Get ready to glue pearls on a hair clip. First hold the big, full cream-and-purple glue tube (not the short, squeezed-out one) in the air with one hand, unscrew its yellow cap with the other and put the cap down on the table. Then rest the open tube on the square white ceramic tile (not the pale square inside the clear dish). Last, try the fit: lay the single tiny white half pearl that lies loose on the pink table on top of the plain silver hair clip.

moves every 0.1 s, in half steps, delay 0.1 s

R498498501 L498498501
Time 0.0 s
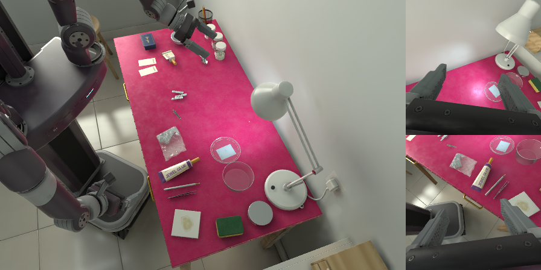C558 R447719336533573560589496455094e410612317 L514678458584549477473501404094e433590458

R498500501499498498500
R496506500494492496500
R489516501487480495500
R485528501479464490500
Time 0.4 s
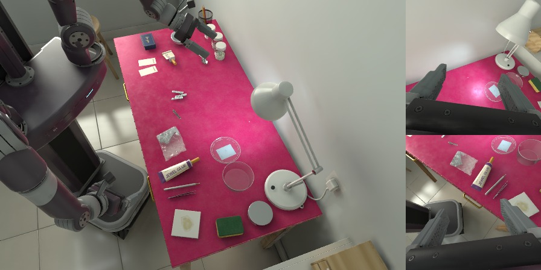C558 R447720336532574559591493459094e410612317 L515678458584549477473501404094e433590458

R481538498472448485500
R478548495466434481500
R477556489460420477500
R480560483455404473500
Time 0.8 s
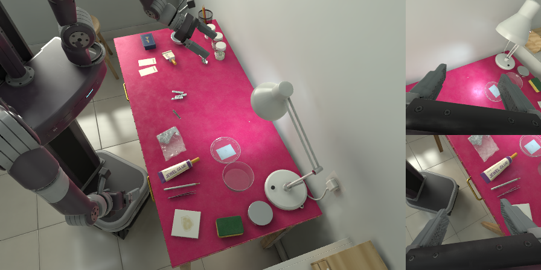C558 R443730335518584552597477504094e414615319 L515678458584549477473501404094e433590458

R488562475453390472500
R498562470451376468500
R511560468453364468500
R527556469451354468500
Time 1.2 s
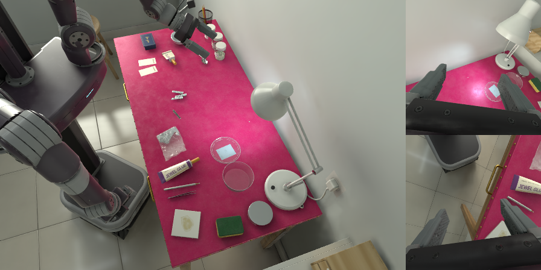C558 R442744330503596528550474583094e420622324 L515678458584549477473501404094e433590458

R545550473450346467500
R562540485451342468500
R575530503447338470500
R584522525446336468500e485546563 Le501500502
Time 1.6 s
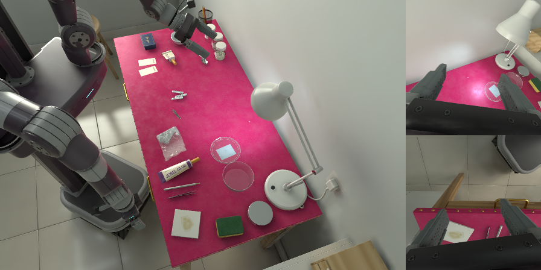C558 R451754325510599501451504587094e425630333 L515678458584549477473501404094e433590458

R587512546446338468500e486544558 Le504500503
R585504567446346468500
R576498585446356468500
R561494601450364467500
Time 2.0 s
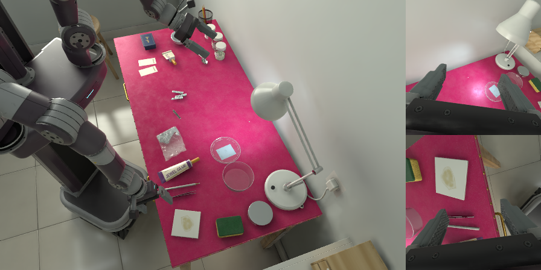C558 R472757337543590492415538464094e424639346 L515678458584549477473501404094e433590458

R545488609454376465500
R531486612457388463500
R516484608462400463500
R504484598470414466500
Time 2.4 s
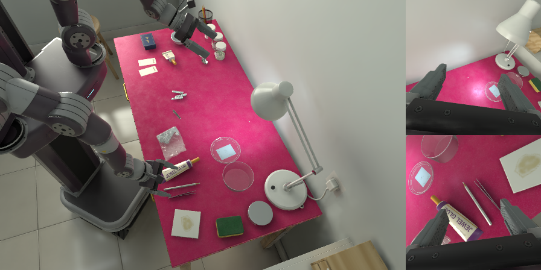C558 R481755360564576511488524404094e424645355 L515678458584549477473501404094e433590458

R496486582476430469500
R491488567482446473500
R488490548488462481500
R492492529494476487500
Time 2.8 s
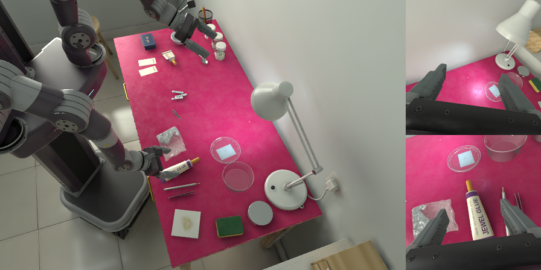C558 R481753377569566531538503408094e422648360 L515678458584549477473501404094e434590458

hold
R496498502
hold
hold
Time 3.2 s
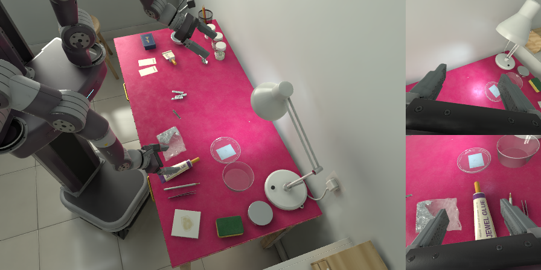C558 R480752380569564534545500411094e420649360 L515678458584549477473501404094e434590458

R499498498500500500500
hold
R500502500500500500484e489508501 Le501500502
R507512501
R518526500
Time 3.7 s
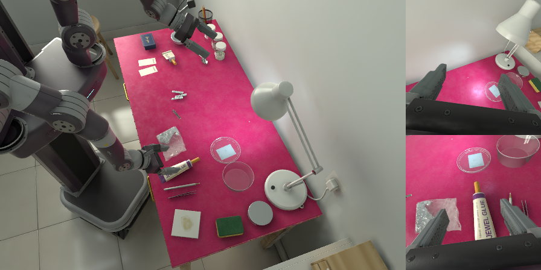C558 R481753380568564534545500411082e419650360 L515678458584549477473501404094e434590458

R531544500
R536554500
R526554503
R514544502
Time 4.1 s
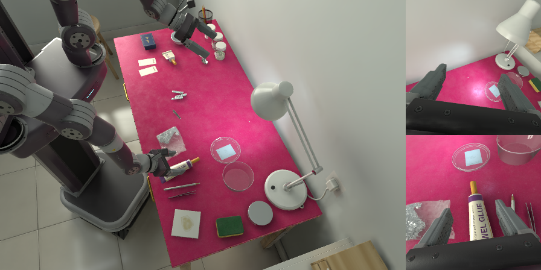C558 R487762380568564535545500411078e422660361 L515678458584549477473501404094e434590458

R504530500
R500518500
hold
hold
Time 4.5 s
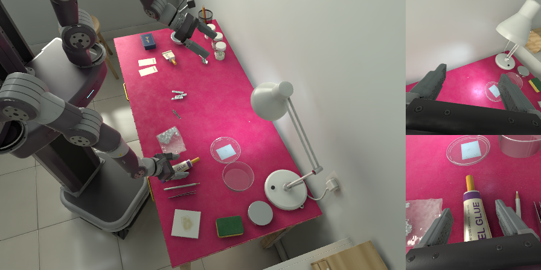C558 R489770381568564534545500411078e423669361 L515678458584549477473501404094e433590458

hold
hold
hold
hold
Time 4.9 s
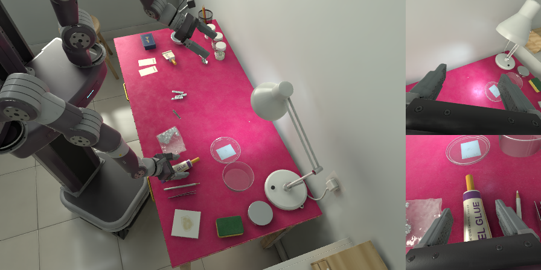C558 R489770381568564534545500411078e423669361 L515678458584549477473501404094e434590458

hold
R497496499
hold
hold
hold
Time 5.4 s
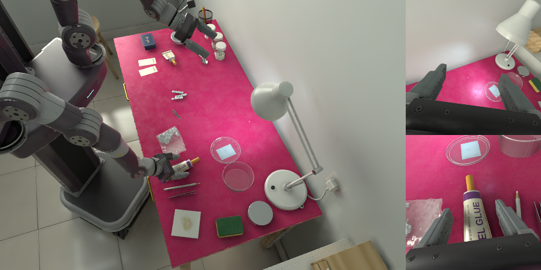C558 R489770381569564534545500411078e423668361 L515678458584549477473501404094e434590458

hold
hold
R497502499
R497506499
hold
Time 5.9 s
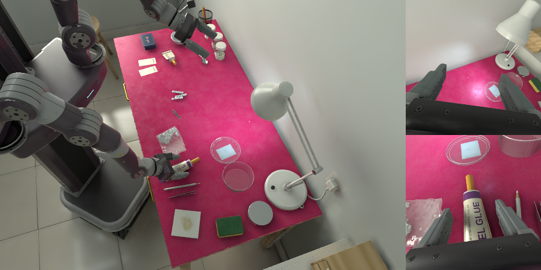C558 R489770381568564534545500411078e423669361 L515678458584549477473501404094e434590458

hold
hold
R497498499500500500460 L497498499500500500460
R497498499500500500460 L497498499500500500460
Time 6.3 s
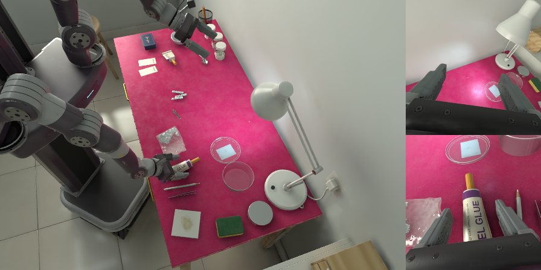C558 R489771381568564534545500411078e423669361 L515678458584549477473501404094e434590458

R499498498500500500469 L496498497500500500460
L495498498500500500482
hold
R497498499500500500494 L497496499
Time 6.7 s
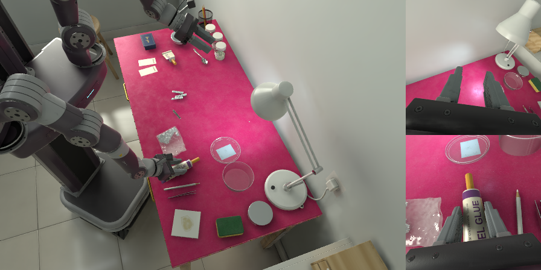C558 R489771380568565534545500411040e423669361 L514678458584550477473501404040e434590458

hold
R498492501 L497498499484490504500
R498484501501498497500 L497498499459474511500
R498470501503492496500 L497496499443466515500
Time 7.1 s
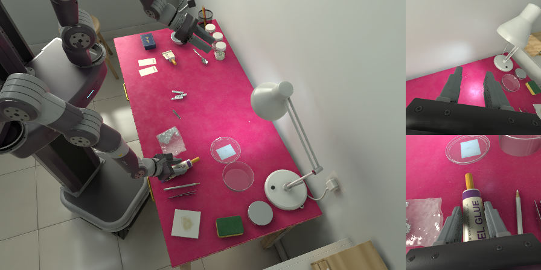C558 R489770381568565534545500411040e423669361 L515678458584549477476496403040e434589458

R496456500504488496500 L497498499439464517500
R498446501505484493500 L496500496453474514500
R498444501509478491500 L491504487479494506500
R497448499510474488500 L485512474496512502500
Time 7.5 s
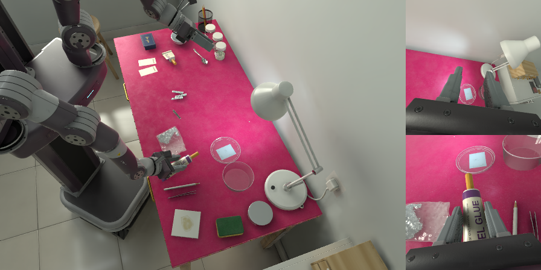C558 R489760381567560543553500416040e423663358 L514678458583550476502454411040e435589459

R496454496512470488500 L480520461501522502500
R495460494512468488500 L476526447501530502500
R495462494512468488500 L470534439502534504500
R492464493513468487500 L469536437500536504500
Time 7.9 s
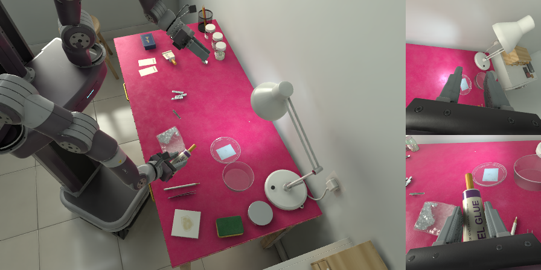C558 R489751380561551561571501429040e424659351 L510684448577551462487454412040e438591460

R492462493513468485500 L468536435500538504500
R492462493511468486500 L466534436500538504500
R491462491512466488500 L464536437500538504500
R489464492512466488500 L466536436499538503500
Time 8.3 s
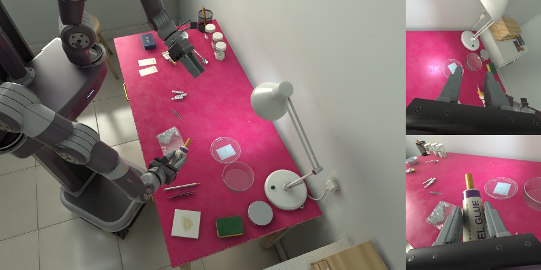C558 R487744378548540578585497448040e426661344 L504692434562554443465454418040e444595460

R490464489511468486500 L466536436500538504500
R490464489511468486500 L465534439500538504500
R490462489512468488500 L463536438500538504500
R489466492512470488500 L463536438502538504500
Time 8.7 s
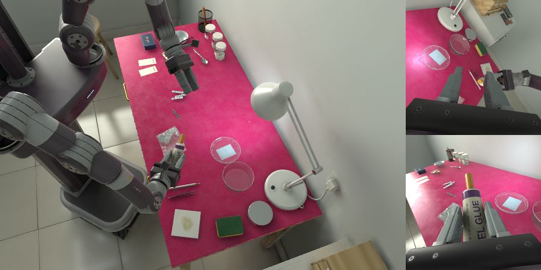C558 R486736376531530590595492470040e427664339 L498700421542556428446452431040e452601458

R491470491510474488500 L464536440501538502500
R492478493507482492500 L464536440499538503500
R494484496504488496500 L464534442500538504500
R495490498504492498500 L467532447500534504500
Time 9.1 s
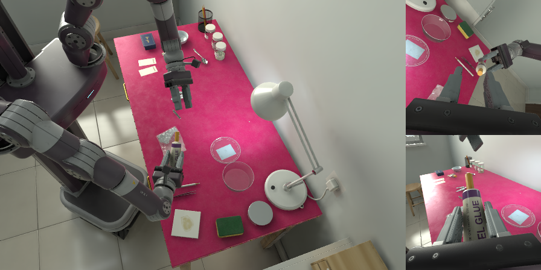C558 R484731375517523596598487486040e429669336 L490709407519557420430451449040e460609453

L470528452500530504500
L475522463501524502500
L483514475500516500500
L489506487500508500500
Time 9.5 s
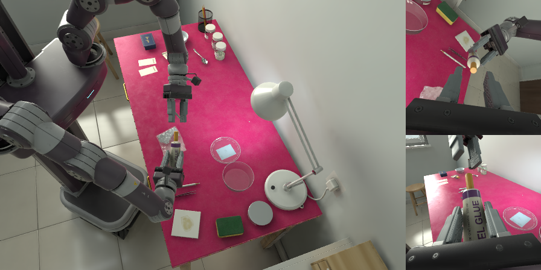C558 R484730375514522597598486488040e429670336 L486715399502557418423449463040e465615446

L496500496500504500500
hold
hold
hold
hold
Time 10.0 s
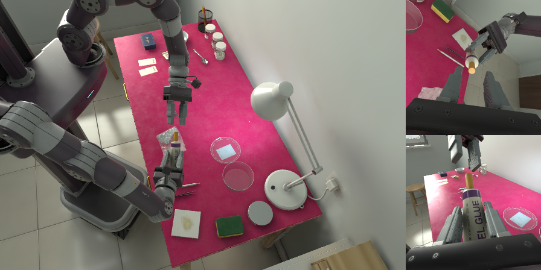C558 R484730375515522597598486488040e429670336 L485716397498557418421449466040e466616445

hold
L496496500
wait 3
L497504495
L497512486
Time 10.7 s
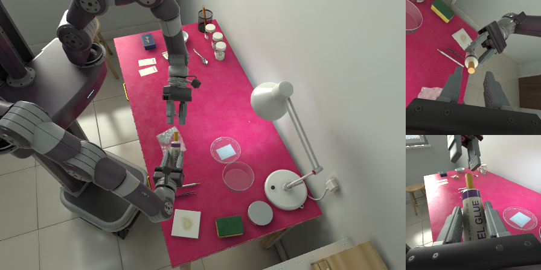C558 R484730375515522597598486488040e429670336 L484715397498557418421449466040e466616445

L497518477
L497522472
L497522470
L496520473
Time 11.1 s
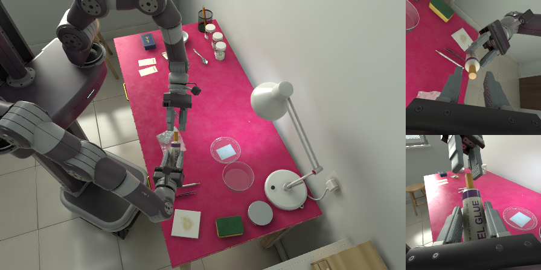C558 R484730375515522596598486488040e429670336 L484720392498557418421449466040e468619441

L497514479
L497508486
hold
hold
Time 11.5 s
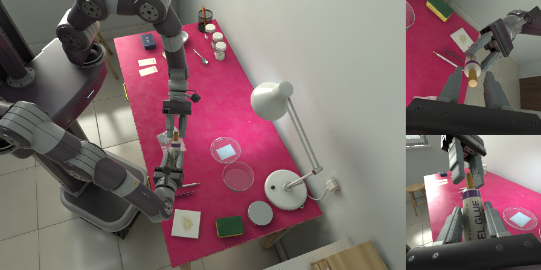C558 R484730375515522597598486488040e429670336 L484723387498557418421449466040e469623437

hold
L497498499502500499460
hold
hold
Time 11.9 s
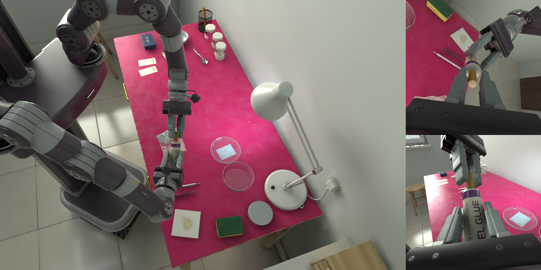C558 R484730375515522597598486488040e429670336 L484723387498558418421449466025e469623437

hold
L496498502499486521500
L496498502501460555500
L498498501503444579500
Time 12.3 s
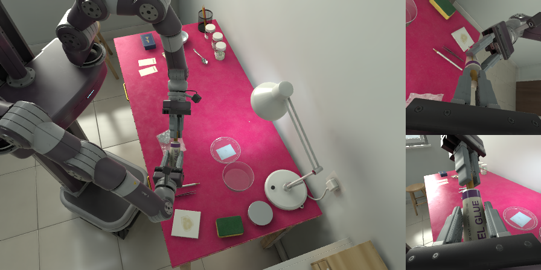C558 R484730375514522597598487488040e429670336 L484723387498558418426445462014e469622437

L497498499502440586500
L496498500502440586500
L496498500502440586500
L496498500502440586500
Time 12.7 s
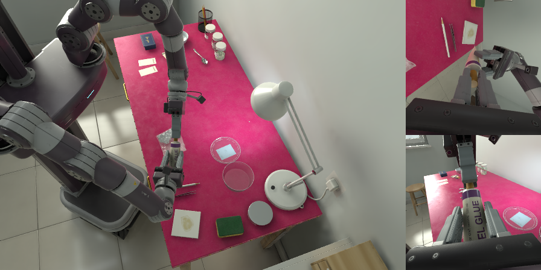C558 R484730375514522597598487488040e429670336 L485723387499558419493419442014e470622437

L496498500501440587500
L496498500501440587500
L497496499501440587500
L497496499501440589500
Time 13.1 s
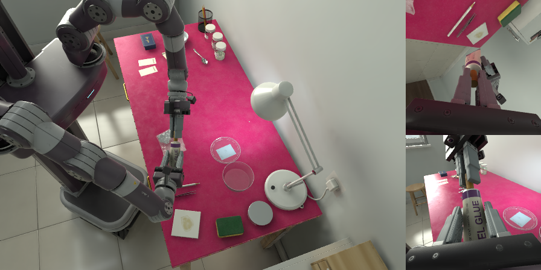C558 R484730375514522596598487488040e429670336 L485723388499558419574446460014e471622437

L497498499502440586500
L497498499501440584500
L496498500501440587500
L497496499501440587500
